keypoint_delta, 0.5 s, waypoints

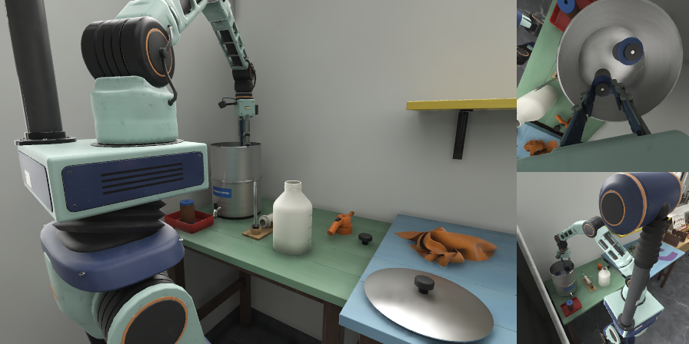R -53 123 1055, 0 100 0, -28 0 96, 38. Base. Camera 388, 0 20 98, 100 1 0

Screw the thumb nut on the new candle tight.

R501500499540501545459501456 B500500500
